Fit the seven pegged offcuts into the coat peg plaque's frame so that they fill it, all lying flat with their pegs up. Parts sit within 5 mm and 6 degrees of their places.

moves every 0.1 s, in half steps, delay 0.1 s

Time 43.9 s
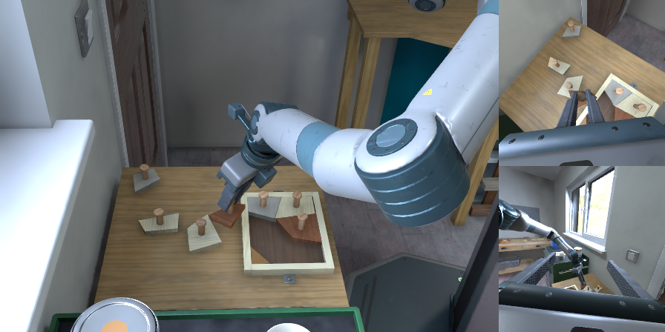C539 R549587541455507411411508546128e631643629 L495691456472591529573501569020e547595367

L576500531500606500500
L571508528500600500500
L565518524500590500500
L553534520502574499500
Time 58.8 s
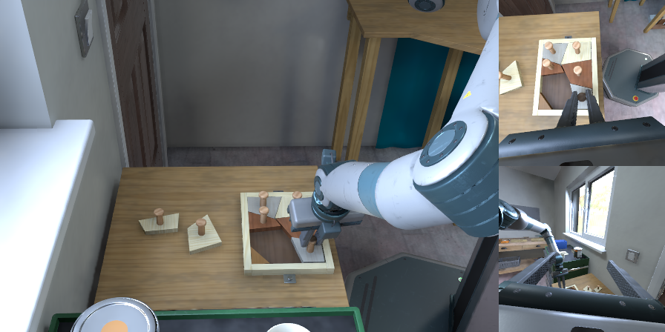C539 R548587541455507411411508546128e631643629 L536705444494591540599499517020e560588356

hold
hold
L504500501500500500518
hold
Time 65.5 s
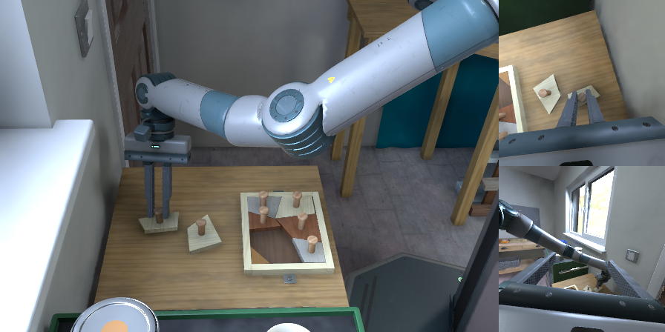C539 R549587541455507411411508546128e631643629 L456706460497594466400500507020e524623432

L502428499
L502426499e482464479
L504440499e482464483
L504462499
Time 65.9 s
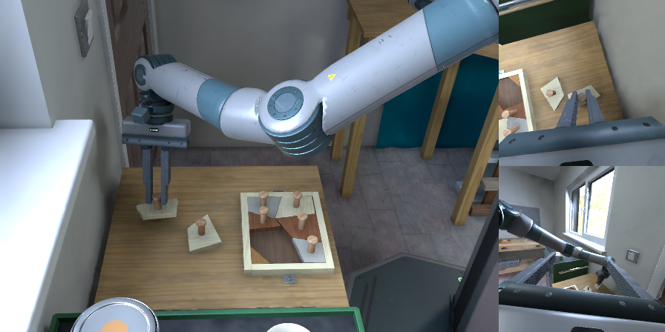C539 R549587541455507411411508546128e631643629 L456695460497594466400499507020e522620427

hold
hold
hold
hold
L508496499500508500500
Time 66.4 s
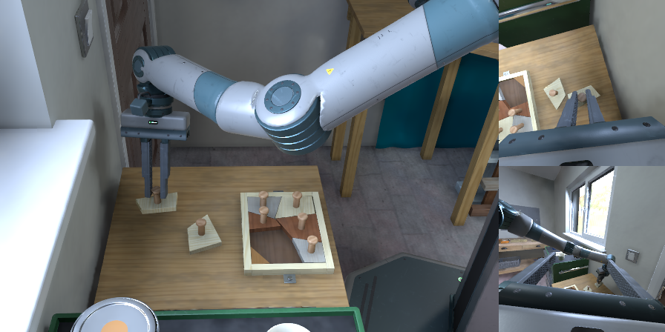C539 R549587541455507411411508546128e631643629 L456692460497594466400500507020e520617426

L515494499500518500500
L527494497500538500500
L538494493502558499500
L551496493502580499500
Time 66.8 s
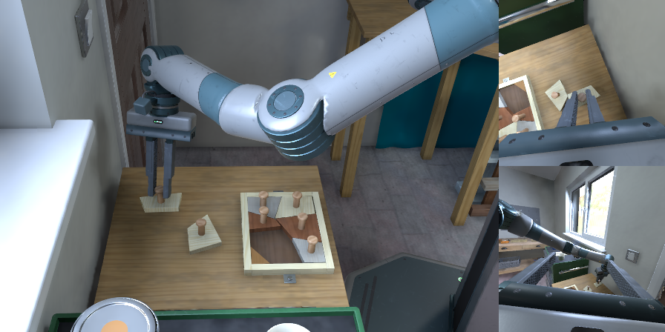C539 R549587541455507411411508546128e631643629 L458691460493594467402500520020e521617422

L561496492502594499500
L567498492500602500500
L568498494500604500500
L570500495499606498500
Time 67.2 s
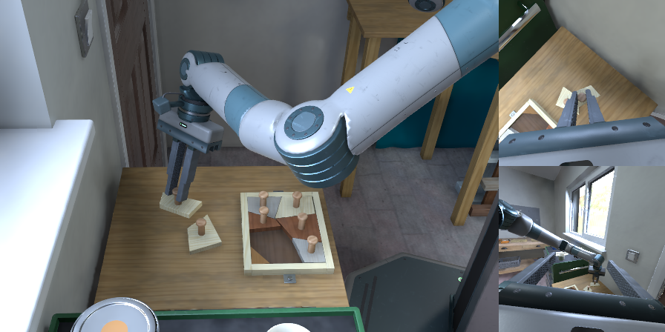C539 R549587541455507411411508546128e631643629 L468691459476594475425499567020e527616406

L571498497501606497500
L571498497501606497500
L571498497502606499500e544448407
L571498497502608499500e542444414
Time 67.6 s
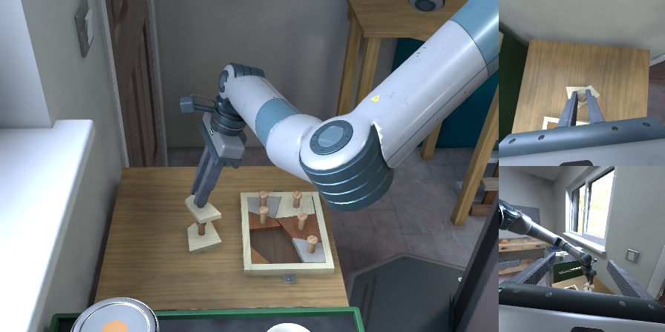C539 R549587541455507411411508546128e631643629 L479691458467594492477500597020e534611389

L573498496502608499500e542442420
L573498496502606499500e540442427
L572498494502606499500
L573498496502606499500
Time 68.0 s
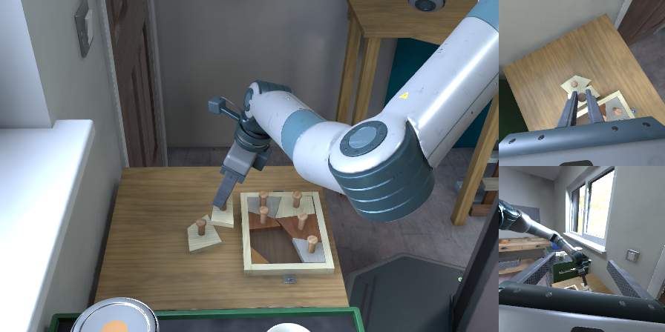C539 R549587541455507411411508546128e631643629 L489691457468594511530500595020e541601375

L573496496502606499500
L575496496502606499500
L574496494500606500500
L572498494501602502500
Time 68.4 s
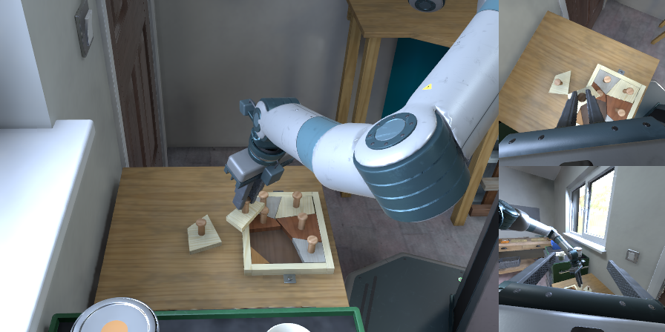C539 R549587541455507411411508546128e631643629 L503691456482594529584499555020e546593367

L566498494503596501500e499472492
L556508496502578499500
L541518496500560500500
L527536497500538500500
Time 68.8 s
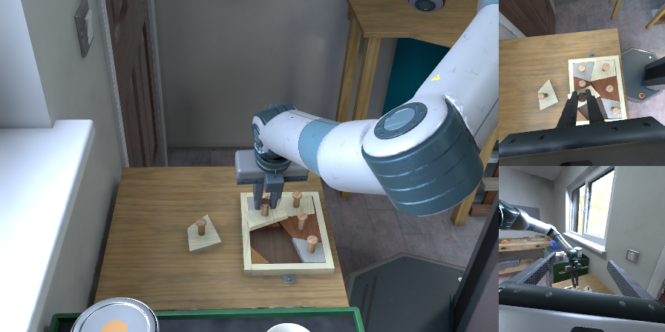C539 R549587541455507411411508546128e631643629 L513691455498594534600499507020e548588364

L515548499
L508546499
L504536501
hold
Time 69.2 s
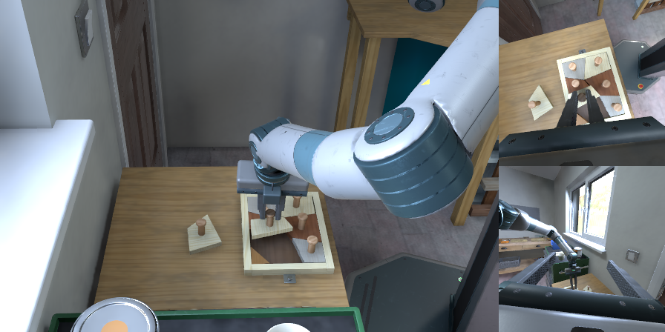C539 R548587541455507411411508546128e631643629 L515699454503594535600499494020e546591366

L503508501
hold
hold
hold
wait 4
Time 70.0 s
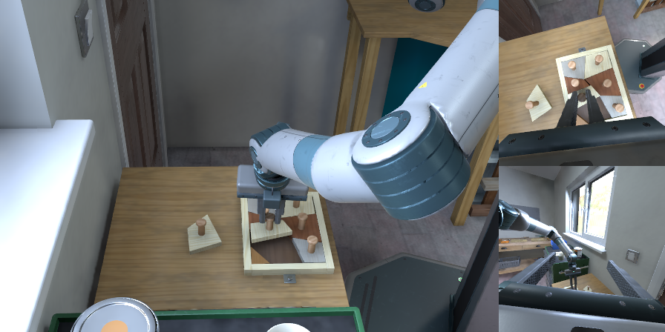C539 R549587541455507411411508546128e631643629 L515701454503594534600499494020e546592367

L501498502
L501498504
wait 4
L502500499
L503502497
